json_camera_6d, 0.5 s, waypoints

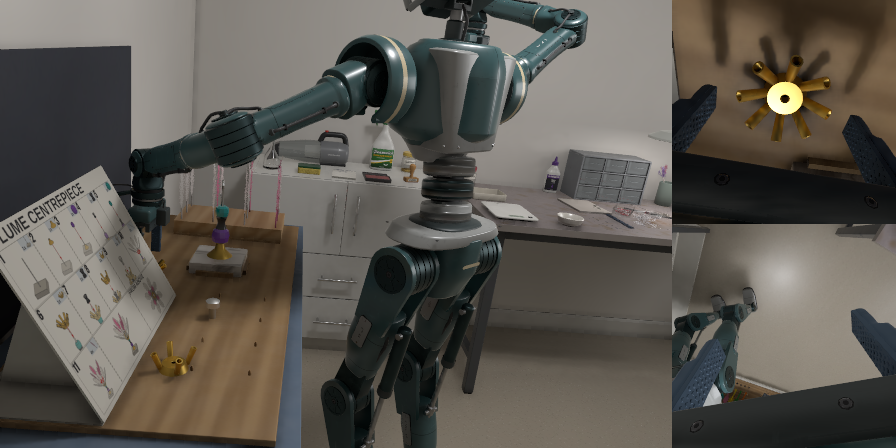R 409 -466 1791, -11 95 30, 74 -12 66, 110. L -419 69 1274, -11 95 30, 2 -30 95, 110. Base. Camera 548, 11 -95 -30
{"right": {"position": [0.409, -0.466, 1.791], "rotation": [-0.663, -0.293, 0.689, 0.741, -0.122, 0.661], "gripper": 0.110}, "left": {"position": [-0.419, 0.069, 1.274], "rotation": [-0.994, -0.110, -0.008, 0.025, -0.297, 0.955], "gripper": 0.110}, "base": [0.000, 0.000, 0.000]}

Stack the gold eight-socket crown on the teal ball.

{"right": {"position": [0.408, -0.466, 1.791], "rotation": [-0.663, -0.293, 0.689, 0.741, -0.122, 0.661], "gripper": 0.110}, "left": {"position": [-0.421, 0.090, 1.281], "rotation": [-0.994, -0.112, -0.010, 0.024, -0.297, 0.955], "gripper": 0.110}, "base": [0.000, 0.000, 0.000]}
